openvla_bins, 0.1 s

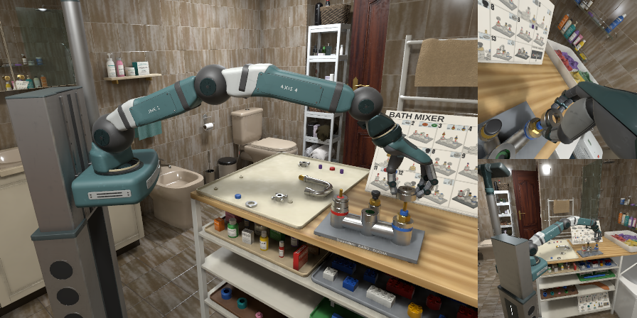R 402 75 766, 3 95 31, 96 5 -26, 37, tips 15 20 125, 24 71 126, 7 73 126. Base. Camera 1359, -4 -95 -31

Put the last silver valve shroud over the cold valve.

129 132 130 128 128 128 57 128 128 128 128 128 128 128 128 128 128 128 128
